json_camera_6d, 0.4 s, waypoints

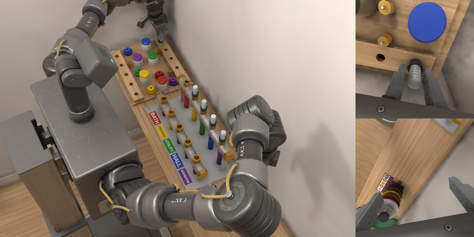R 217 148 1168, 1 59 81, 34 -76 55, 110. L -80 -383 1965, 12 54 83, -40 -74 54, 29. Base. Camera 1422, -1 -59 -81
{"right": {"position": [0.217, 0.148, 1.168], "rotation": [-0.940, -0.271, 0.207, 0.341, -0.762, 0.551], "gripper": 0.110}, "left": {"position": [-0.080, -0.383, 1.965], "rotation": [-0.909, 0.398, -0.125, -0.399, -0.739, 0.543], "gripper": 0.029}, "base": [0.000, 0.000, 0.000]}

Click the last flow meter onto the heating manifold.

{"right": {"position": [0.217, 0.148, 1.168], "rotation": [-0.940, -0.271, 0.207, 0.341, -0.762, 0.551], "gripper": 0.110}, "left": {"position": [-0.080, -0.383, 1.965], "rotation": [-0.909, 0.398, -0.125, -0.399, -0.740, 0.542], "gripper": 0.009}, "base": [0.000, 0.000, 0.000]}
